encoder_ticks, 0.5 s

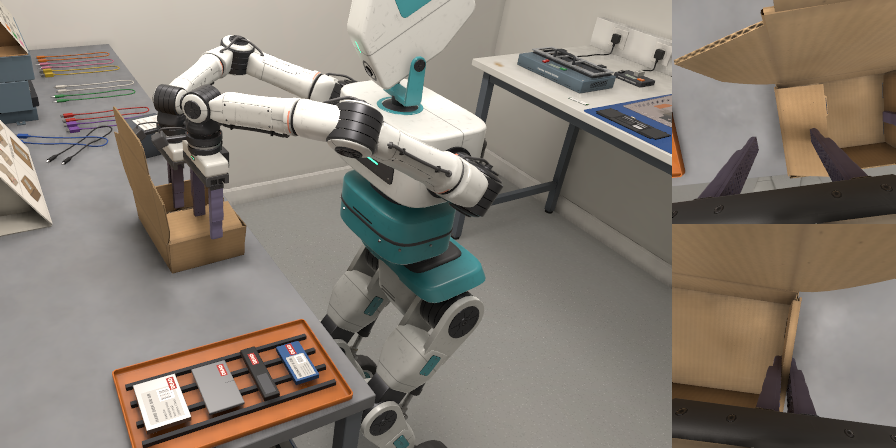R joints 111 50 -109 95 -77 86 -138, 488 -280 907, 0 0 -100, 0 -100 0, 9. L joints 122 -6 -117 59 -48 84 -125, 499 -46 988, 0 0 -100, 0 -100 0, 85. Torso joints 289. Base. Camera 887 1014 1708, -47 -70 -54, -85 51 8
3309,2618,802,3128,1170,3022,481,9,3431,1981,718,2723,1506,3002,626,85,289,0,0,2048

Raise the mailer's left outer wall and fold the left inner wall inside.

3309,2618,803,3128,1170,3021,480,0,3412,1985,710,2746,1491,2972,637,56,289,0,0,2048
